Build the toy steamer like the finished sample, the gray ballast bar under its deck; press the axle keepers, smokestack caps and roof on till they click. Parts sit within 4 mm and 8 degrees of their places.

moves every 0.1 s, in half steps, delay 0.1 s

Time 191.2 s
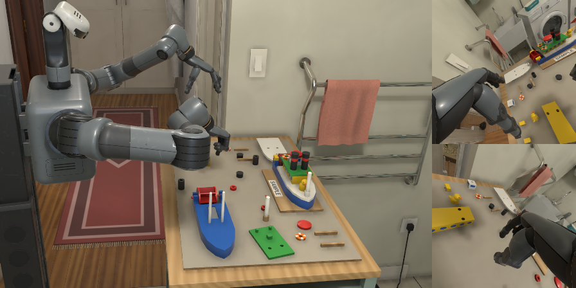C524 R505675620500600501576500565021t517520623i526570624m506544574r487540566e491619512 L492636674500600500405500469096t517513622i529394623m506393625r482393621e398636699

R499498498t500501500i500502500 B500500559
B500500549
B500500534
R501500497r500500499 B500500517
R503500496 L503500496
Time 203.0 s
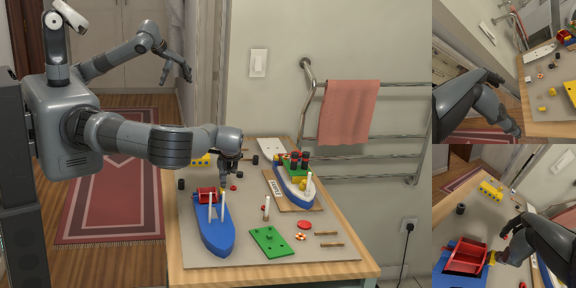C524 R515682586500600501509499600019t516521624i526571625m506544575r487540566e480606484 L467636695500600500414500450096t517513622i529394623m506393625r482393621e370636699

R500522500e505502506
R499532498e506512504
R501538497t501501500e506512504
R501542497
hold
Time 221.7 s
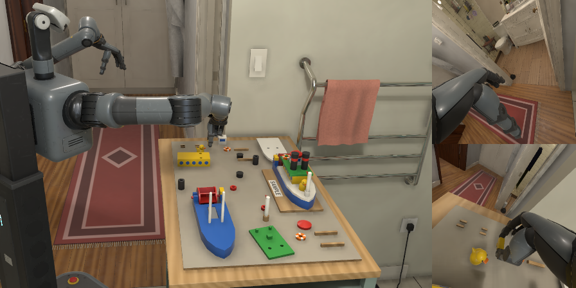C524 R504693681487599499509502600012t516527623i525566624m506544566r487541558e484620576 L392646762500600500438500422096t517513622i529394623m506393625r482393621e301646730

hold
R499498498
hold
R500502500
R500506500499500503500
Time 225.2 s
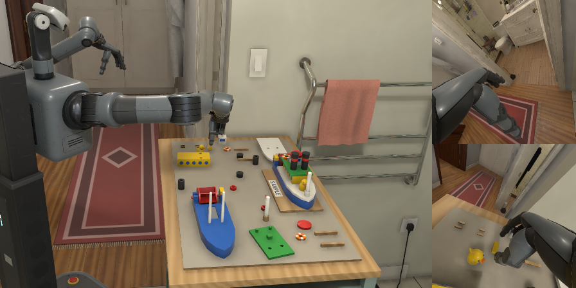C524 R505688682486599499510503600022t517520623i526573625m506544575r487540566e483619576 L392646761500600500438500422096t517513622i529394623m506393625r482393621e301646730

R503474501
hold
hold
hold
R499480498
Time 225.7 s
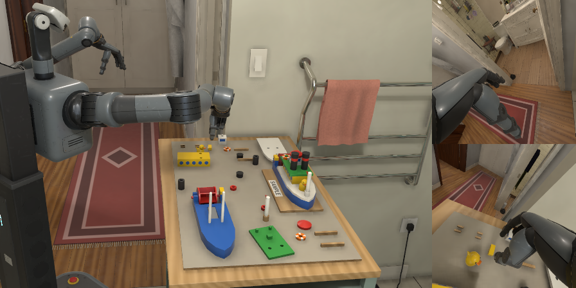C524 R505684682486599498509503600022t517520623i526573625m506544575r487540566e483617575 L392646762500600500438500422096t517513622i529394623m506393625r482393621e301646730

R500458500
R498434501
R498420501
R500414500
R503412501
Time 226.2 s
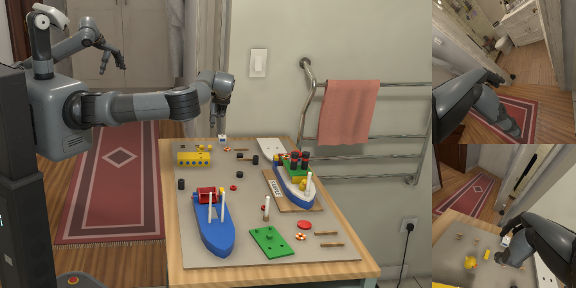C524 R505668682486599499510503600022t517520623i526573625m506544575r487540566e482614574 L392646762500600500438500422096t517513622i529394623m506393625r482393621e301646730

R501418502
R500426500
R500442500
R500462500
R500482500
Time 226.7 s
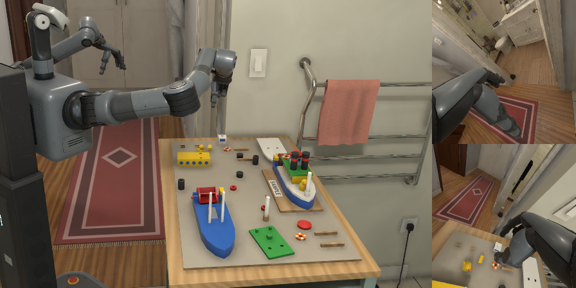C524 R505649681486599499509503600022t517520623i526573625m506544575r487540566e481611574 L392646761500600500438500422096t517513622i529394623m506393625r482393621e301646730

R500494500
hold
hold
R498500501e498492501
R498490501e498482501 L500490500e500492500
R500474500e500472500 L500474500e500474500
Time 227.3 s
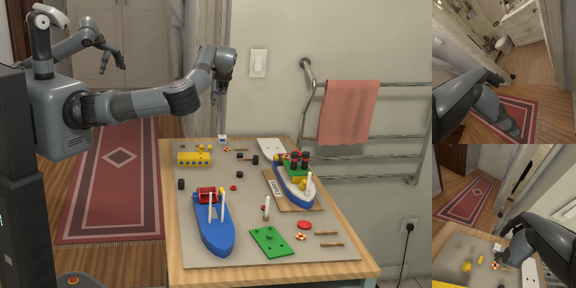C524 R505647682486599498509503600022t517520623i526573625m506544575r487540566e481610575 L392646761500600500438500422096t517513622i529394623m506393625r482393621e301646730

R500460500e500462500 L499458498e500460500
R499452498e500458500 L499452498e501456502
R499454498e500458500 L499454498e501458502
R500462500e500460500 L498462501e499462498
R500476500e500468500 L501478502e496472497
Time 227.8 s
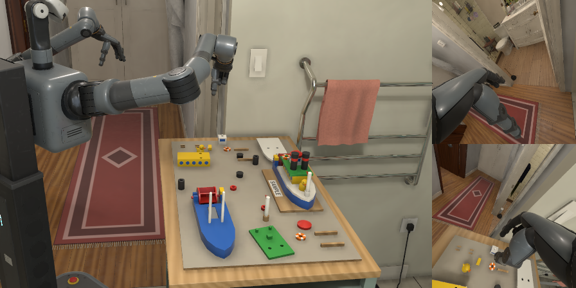C524 R505637681486599498509503600022t517520623i526573625m506544575r487540566e481600575 L392635761500600500438500422096t517513622i529394623m506393625r482393621e301636730

R500494500 L500494500
hold
hold
hold
hold
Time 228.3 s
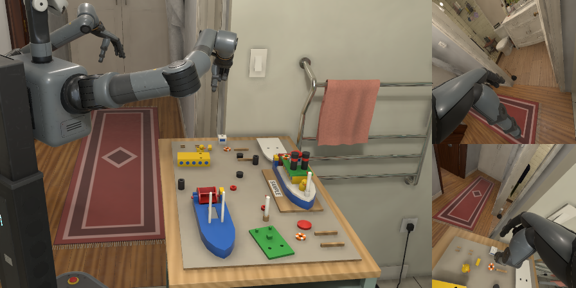C524 R505634682486599498509503600022t517520623i526573625m506544575r487540566e481596575 L392632761500600500438500422096t517513622i529394623m506393625r482393621e300633730

B500500499
B500500495
B500500489
B500500481
B500500475
R503500496 L504498498 B500500469
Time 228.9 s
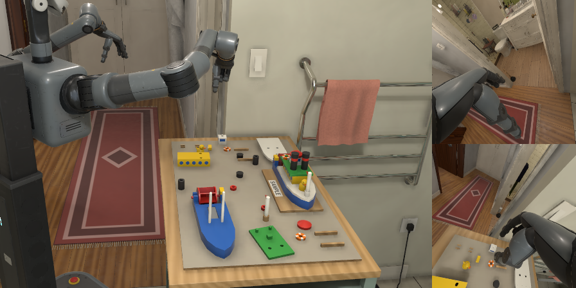C524 R507634677486599499512503599022t517520623i526573625m506544575r487540566e480596571 L396632761500600500436500424096t517513622i529394623m506393625r482393621e304633732

R501500497501502502500 B500500464
L502500499 B500500459
R499498498500500500500 B500500455
R501498497 B500500450
B500500444
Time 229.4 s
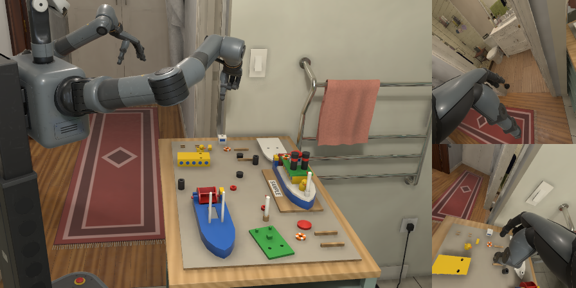C524 R515634655486599501527503596022t517520623i526573625m506544575r487540566e472596554 L418632753500600500425500434096t517513622i529394623m506393625r482393621e322633738

B500500439
B500500435
L501498497 B500500432
R499500498 B500500428
B500500425
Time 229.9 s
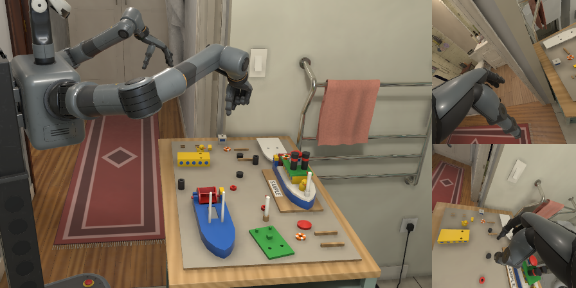C524 R520634617486599504549503587022t517520623i526573625m506544575r487540566e455596529 L449632735500600500412500453096t517513622i529394623m506393625r482393621e352633743

B500500422
B500500420
B500500418
L500500500 B500500417
B500500416
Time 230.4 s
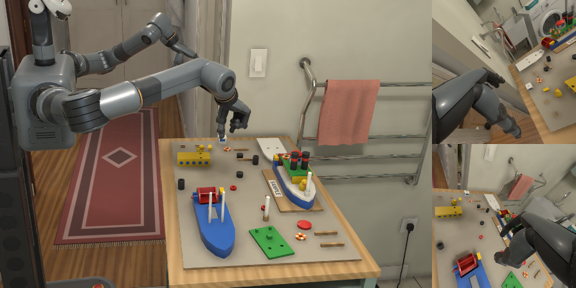C524 R514634568488599508572503569022t517520623i526573625m506544575r487540566e426596504 L481632703500600500402500481096t517513622i529394623m506393625r482393621e391633739

B500500415
B500500415
B500500415
B500500417
B500500418
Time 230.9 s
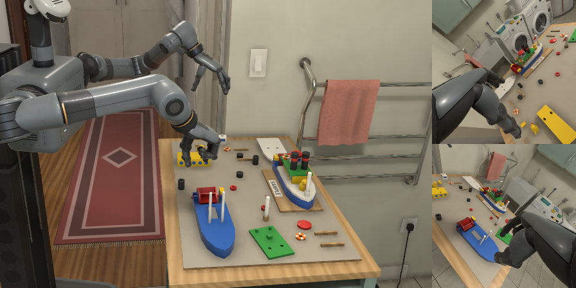C524 R492634521491599512591503542022t517520623i526573625m506544575r487540566e387596488 L503632659500600500401500514096t517513622i529394623m506393625r482393621e430633722

B500500420
B500500422
B500500425
B500500428
B500500432
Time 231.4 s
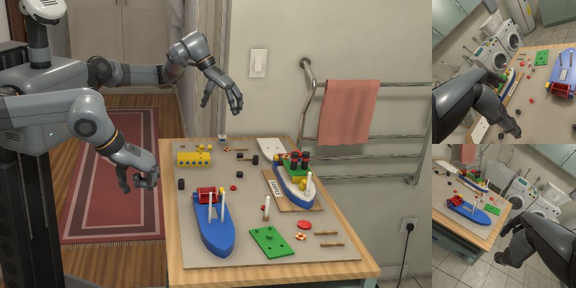C524 R458634485495599514599503513022t517520623i526573625m506544575r487540566e348596485 L510632613500600500410500543096t517513622i529394623m506393625r482393621e459633695

B500500436
L499500503 B500500440
B500500445
B500500450
B500500455
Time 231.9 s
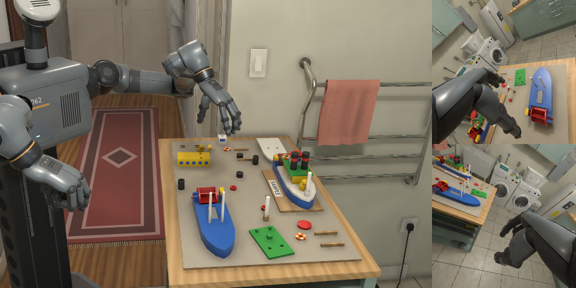C524 R424634465499599514599503489022t517520623i526573625m506544575r487540566e318596491 L506632577500600500422500563096t517513622i529394623m506393625r482393621e476633669

R501500502 B500500460
L501500502 B500500465
R503500501 B500500471
B500500477
L501500502 B500500484
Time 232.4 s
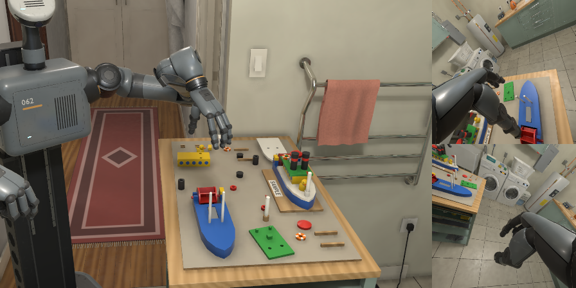C524 R401634457501599514597503474022t517520623i526573625m506544575r487540566e300596498 L498632555500600500433500574096t517513622i529394623m506393625r482393621e482633651

R504498503 L502500504 B500500490
B500500495
B507500499
R500500500 B520500500
B535500500
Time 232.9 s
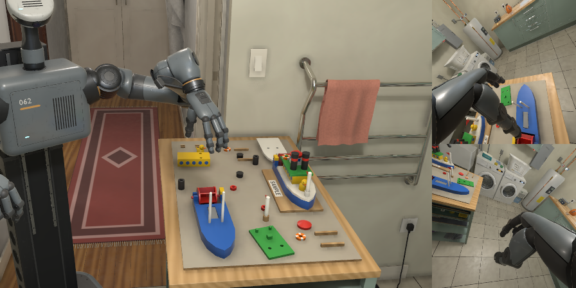C524 R396633455502599514596503471022t517520623i526573625m506544575r487540566e297596500 L497632551500600500435500576096t517513622i529394623m506393625r482393621e484633646

B546500500
B551500500
B550500500
B543500500
B530500500
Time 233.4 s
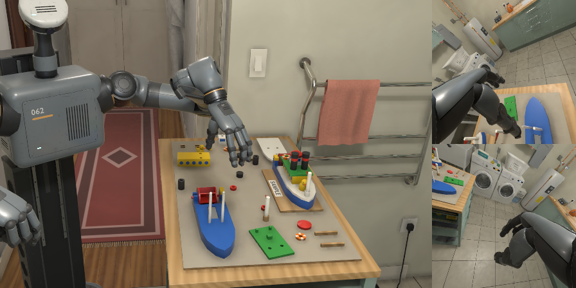C524 R413634435501599515596503471022t517520623i526573625m506544575r487540566e312596481 L513633531499600500435500576096t517513622i529394623m506393625r482393621e500633627

B514500501
B502500506
B498500517
B499500533
R505500502 L504500503 B500500547
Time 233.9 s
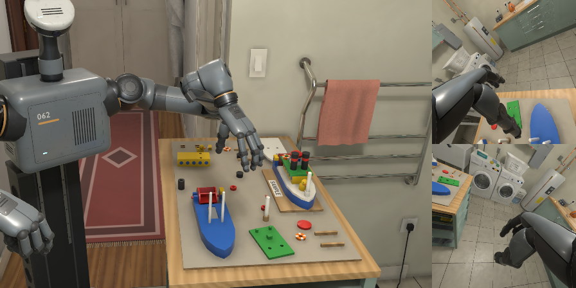C524 R420634431501599514596503473022t517520623i526573625m506544575r487540566e319596474 L518632528500600500434500575096t517513622i529394623m506393625r482393621e504633624

R511504499 L509504500 B500500558
B500500565
R500498504 L500500504 B500500570
R497496504 B500500573
L497498504 B500500572
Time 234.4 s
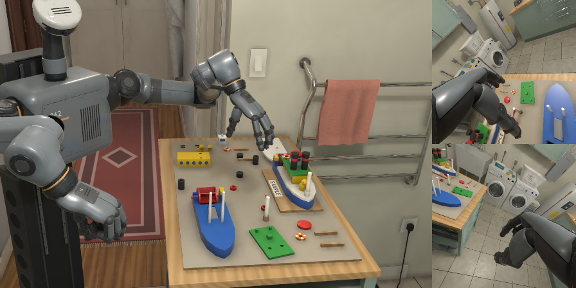C524 R454634444498599514600503494022t517520623i526573625m506544575r487540566e346596464 L529632560500600500419500559096t517513622i529394623m506393625r482393621e493633651

R502500499500498500500 L500500500 B500500568
B500500562
R497500499 B500500553
B500500540
L496498497 B500500526
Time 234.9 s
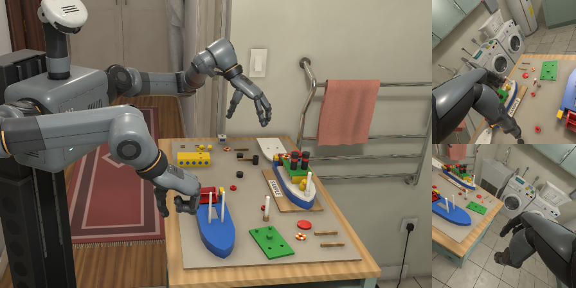C524 R488634467494599513598503520022t517520623i526573625m506544575r487540566e378596459 L531632599500600500407500537096t517513622i529394623m506393625r482393621e474633677

R497500495 B500500512
R496502493500502500500 L501500493
hold
hold
hold
